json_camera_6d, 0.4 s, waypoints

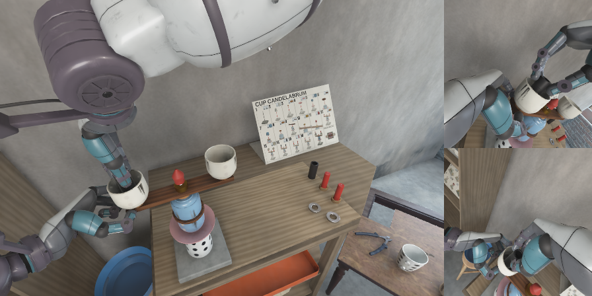R -203 49 402, 7 81 58, -60 -43 68, 21, tips 22 37 153, 34 78 155, 9 78 154. L -198 133 464, 91 4 42, 33 54 -77, 19, tips 24 -30 134, 25 -84 136, 9 -55 78. Camera 652, -10 -80 -59
{"right": {"position": [-0.203, 0.049, 0.402], "rotation": [-0.797, 0.393, -0.459, -0.600, -0.427, 0.676], "gripper": 0.021, "thumb": [0.022, 0.037, 0.153], "index": [0.034, 0.078, 0.155], "middle": [0.009, 0.078, 0.154]}, "left": {"position": [-0.198, 0.133, 0.464], "rotation": [0.260, -0.841, -0.474, 0.333, 0.539, -0.774], "gripper": 0.019, "thumb": [0.024, -0.030, 0.134], "index": [0.025, -0.084, 0.136], "middle": [0.009, -0.055, 0.078]}}

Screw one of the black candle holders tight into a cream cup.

{"right": {"position": [-0.203, 0.049, 0.403], "rotation": [-0.982, 0.164, -0.092, -0.170, -0.570, 0.804], "gripper": 0.006, "thumb": [0.024, 0.047, 0.151], "index": [0.033, 0.070, 0.153], "middle": [0.009, 0.074, 0.153]}, "left": {"position": [-0.198, 0.133, 0.464], "rotation": [0.259, -0.841, -0.475, 0.332, 0.540, -0.773], "gripper": 0.005, "thumb": [0.025, -0.040, 0.130], "index": [0.027, -0.074, 0.131], "middle": [0.009, -0.055, 0.078]}}
